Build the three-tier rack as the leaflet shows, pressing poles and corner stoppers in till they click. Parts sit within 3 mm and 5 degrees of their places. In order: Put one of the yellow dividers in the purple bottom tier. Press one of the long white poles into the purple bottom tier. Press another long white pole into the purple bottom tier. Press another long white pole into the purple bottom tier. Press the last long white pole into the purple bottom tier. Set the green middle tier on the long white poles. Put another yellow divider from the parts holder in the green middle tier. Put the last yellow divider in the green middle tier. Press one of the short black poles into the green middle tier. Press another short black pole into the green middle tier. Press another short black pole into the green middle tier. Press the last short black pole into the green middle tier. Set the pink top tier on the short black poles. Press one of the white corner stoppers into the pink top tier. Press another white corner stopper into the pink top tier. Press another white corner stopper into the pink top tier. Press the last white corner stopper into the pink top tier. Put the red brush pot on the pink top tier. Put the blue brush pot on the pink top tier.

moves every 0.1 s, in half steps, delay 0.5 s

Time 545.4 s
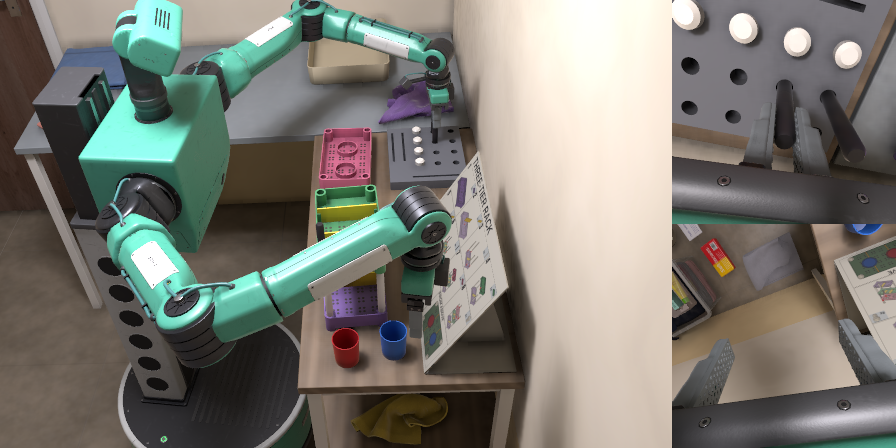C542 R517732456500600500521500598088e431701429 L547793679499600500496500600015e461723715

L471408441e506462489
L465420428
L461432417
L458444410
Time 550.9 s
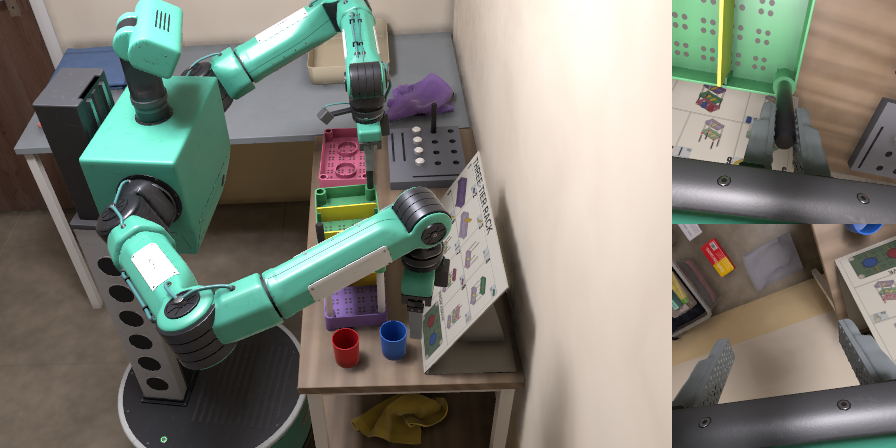C542 R517732455500600500521500598088e432701429 L499744573500600501495499600015e489692666

hold
L499496504
L497482504e496490497
L497462504e493480495
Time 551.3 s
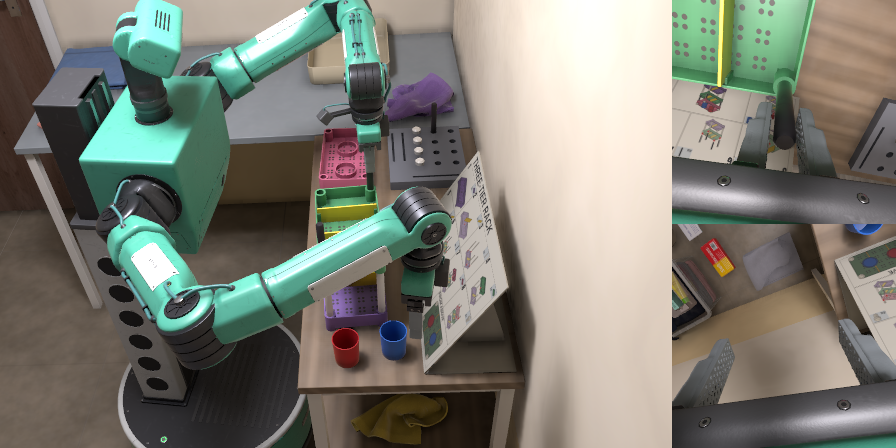C542 R517732455500600500521500598088e432701429 L499745573500600500495500600032e489692666

L497432504e489470494
L500412510e486468499
L512414535e480472519
L522432563
L533460590
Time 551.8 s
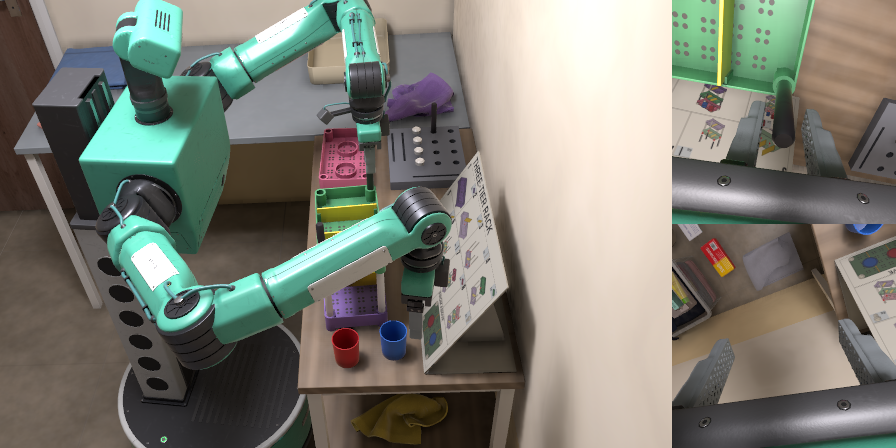C542 R517733455500600500521500598088e432701429 L499743574500600500495500600032e488690666

L537484603
L540504608
L540512606e472528570
L539518603502500500500e471530566
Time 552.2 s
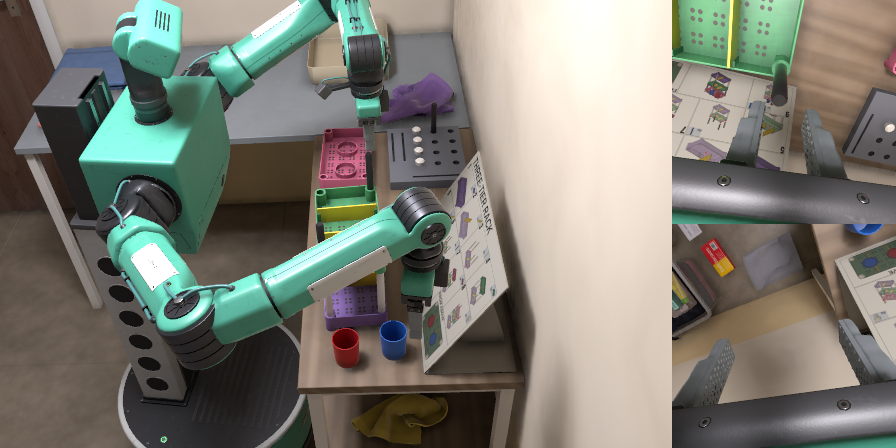C542 R517733455500600500521500598088e432701429 L501727578500600500495500600032e483685671

L539522603e472534562
L539528603e472538558
L539530603e469534555
L537532601
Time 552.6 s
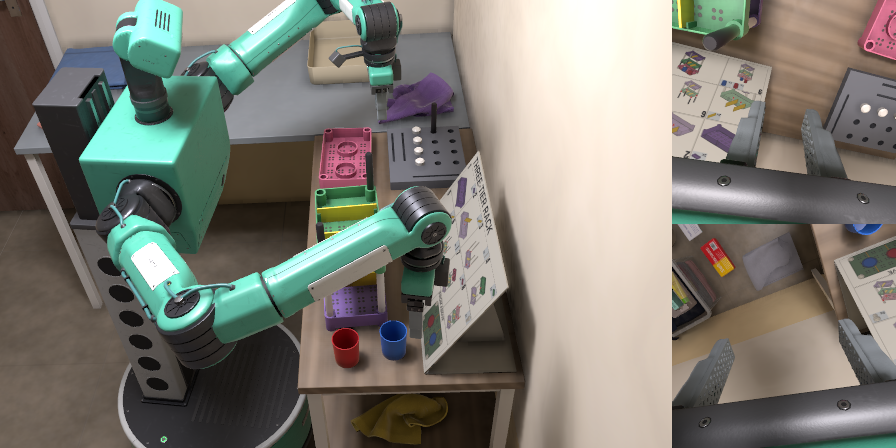C542 R517732456500600500521500598088e432701429 L509724598500600499495501600032e478690687

L537534601
L538536599
L537536601
L538536599e473526531
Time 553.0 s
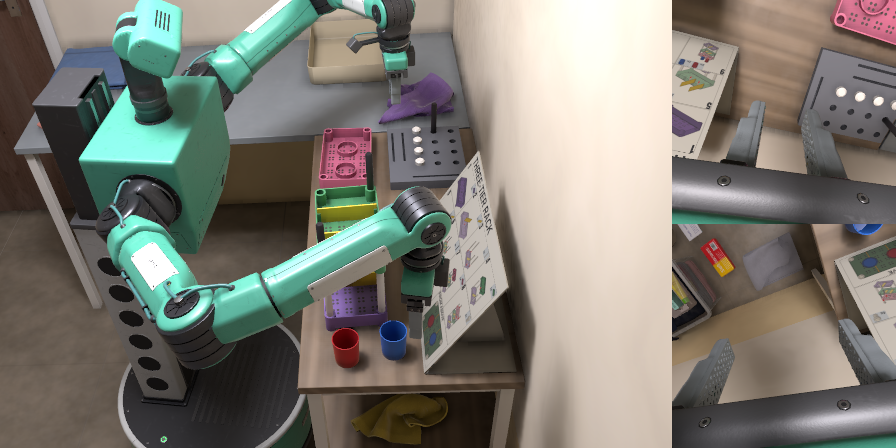C542 R517732455500600500521500598088e432701429 L517729619499600500495500600032e471697700

L538538599e477522526
L538538597e479522522
L538540597e482520519
L538542597
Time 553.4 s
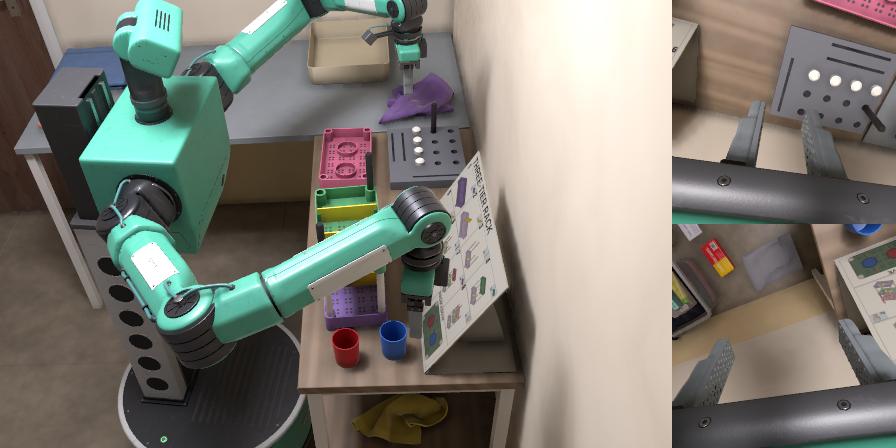C542 R517732456500600500521500598088e432702429 L527738643499600500495500600032e465705709

L536544597
L533550590
L533560584
L529574573
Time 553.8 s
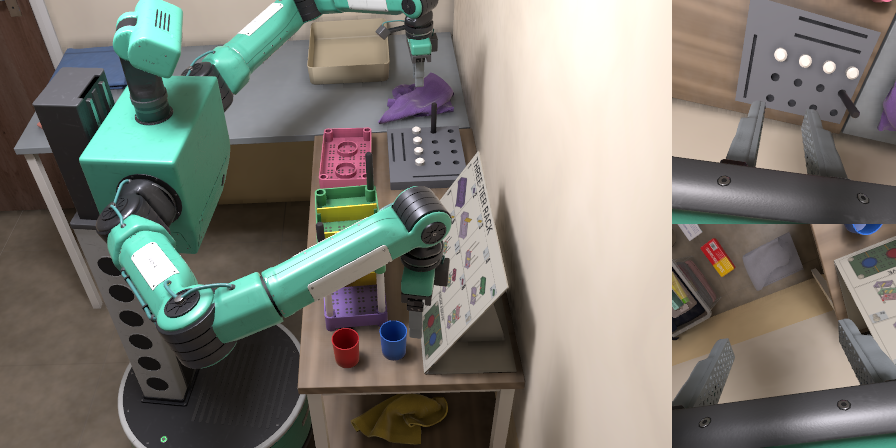C542 R517732456500600500521500598088e432702429 L535746663499600500495500600032e459709715

L523586560
L515586540e506522499
L508578522e504520499
L500556508e507512497
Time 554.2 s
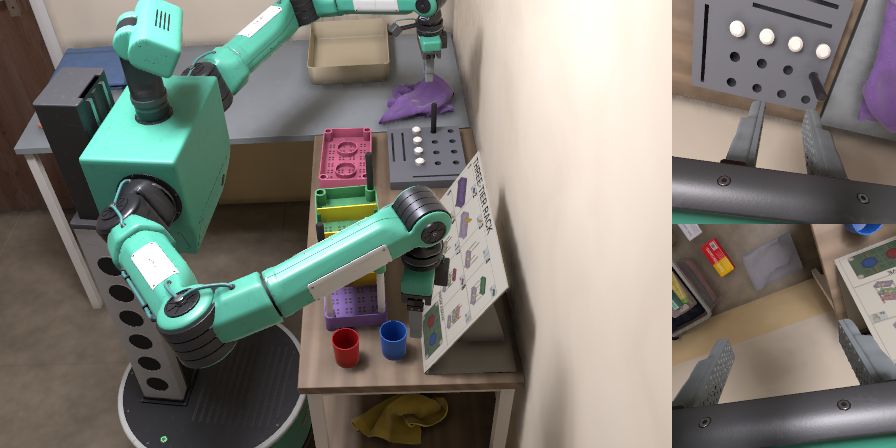C542 R517732456500600500521500598088e432702429 L542756680499600500495500600032e457715717

L498536502
L498512498500502500500
hold
L498498500
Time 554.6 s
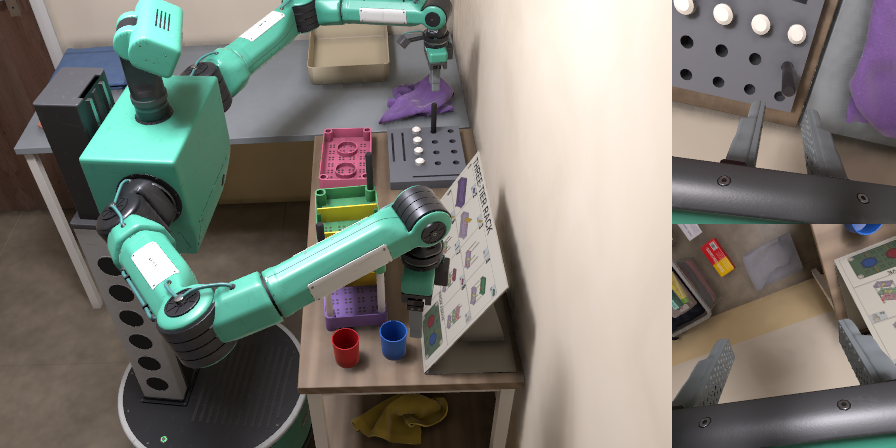C542 R517732456500600500521500598088e432701429 L547773691499600500495500600032e457720718

hold
hold
hold
L498496498
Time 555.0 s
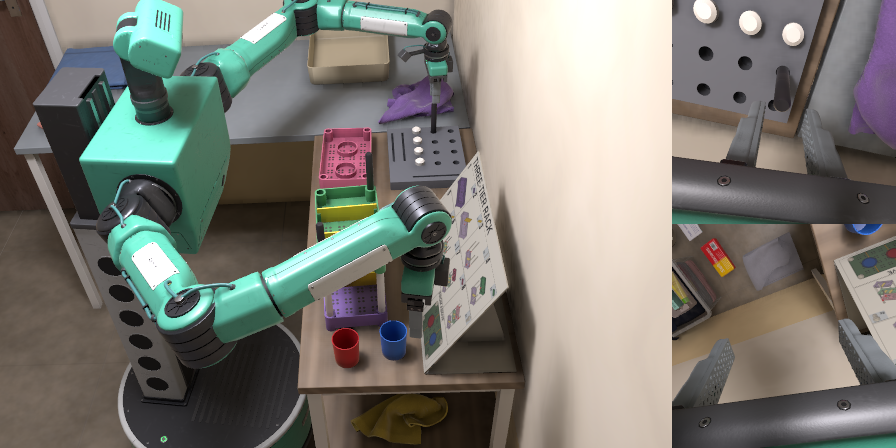C542 R517732456500600500521500598088e432702429 L547780692499600500496500600032e457721718

L497496495
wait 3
L498512500
L498528500
L498546500500498498500
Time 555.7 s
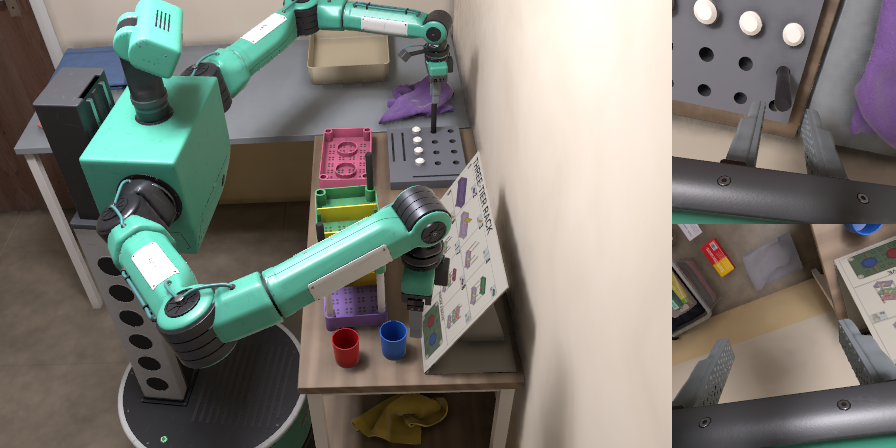C542 R517732456500600500521500598088e432702429 L547780692499600500496500600032e457721718

L498554500
L498546500
L498530500
L498512500
hold
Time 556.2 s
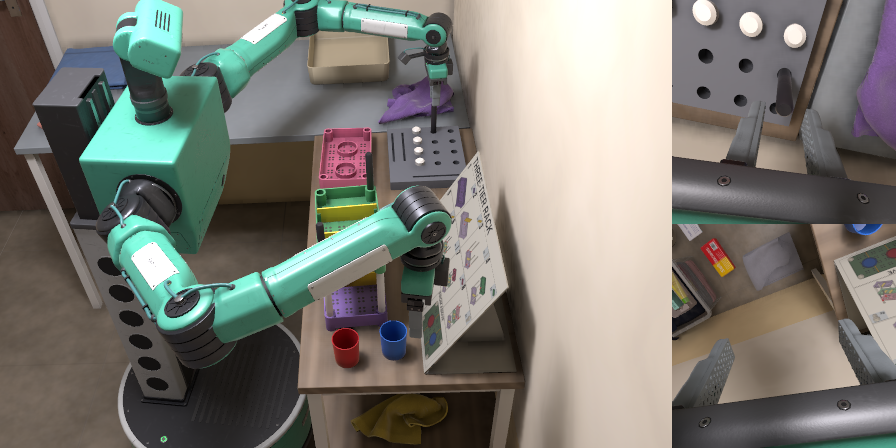C542 R517732456500600500521500598088e432702429 L547784692499600500496500600032e457723718

hold
L498498500500500500468
hold
hold
